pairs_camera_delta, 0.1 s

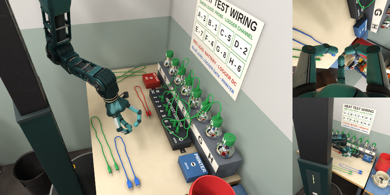R -54 128 871, 54 81 23, 47 -7 -88, 20, tips 0 -18 137, 16 9 136, -16 9 137. Base. Camera 797, 1 -76 -65

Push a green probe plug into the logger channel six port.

position x=-22 y=+26 z=-6 rotation rx=+5.3 ry=+12.9 rz=+7.9 grip=+1 thumb thumb_x=+0 thumb_y=+0 thumb_z=+0 index index_x=+0 index_y=+0 index_z=+1 middle middle_x=+0 middle_y=+0 middle_z=+0 | base forward=+0 left=+0 turn_left=+0.0
